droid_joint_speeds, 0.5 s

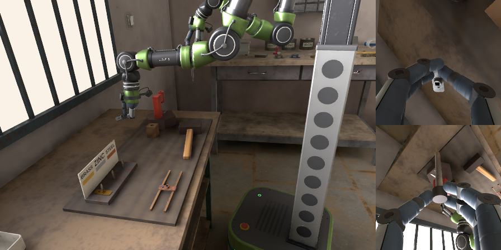R joints -35 3 122 -22 -87 -119, 469 42 1124, 13 37 -92, -92 40 2, 13, tips 0 -15 146, 12 15 146, -12 14 146. L joints 22 15 73 -8 -86 -55, 590 380 912, 51 -24 -82, -65 51 -56, 0, tips 0 8 144, 12 -1 144, -12 -13 148. Torso joints 796. Base. Camera -143 1094 1300, 48 -77 -42, -86 -51 -6

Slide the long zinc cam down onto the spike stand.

[0.00, 0.00, 0.00, 0.00, 0.00, 0.00, 1.00, 0.000, 0.000, 0.000, 0.000, 0.000, 0.000, 0.000, 0.000, 0.000, 0.44, -0.23, 0.33, -0.11, 0.18, -0.86, 1.00, 0.000, 0.000, 0.000, 0.000, 0.000, 0.000, 0.000, 0.000, 0.000, 0.000, 0.000, 0.000, 0.000]
